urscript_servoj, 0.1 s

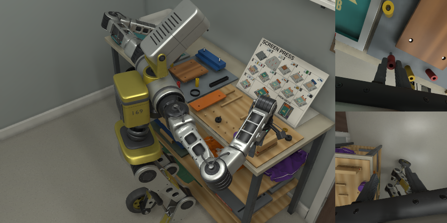R joints 98 91 -74 121 -77 111 90, 299 -389 1056, 0 0 -100, -83 -56 0, 60. L joints 62 111 -82 120 -91 69 -141, 240 480 882, 0 0 -100, 49 -87 0, 18. Torso joints 396. Base. Camera -311 -1139 2051, 25 71 -66, 94 -34 -1
servoj([1.7134, 1.5799, -1.2840, 2.1200, -1.3359, 1.9381, 1.5642]) # right
rq_move(116) # right
servoj([1.0757, 1.9433, -1.4307, 2.1014, -1.5796, 1.2030, -2.4597]) # left
rq_move(213) # left
set_torso([0.396])
set_base([0.000, 0.000, 0.0000])

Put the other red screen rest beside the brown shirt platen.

servoj([1.0649, 1.9341, -1.4471, 2.0965, -1.5938, 1.1778, -2.4532]) # left
rq_move(228) # left
set_base([0.000, 0.000, -0.0004])
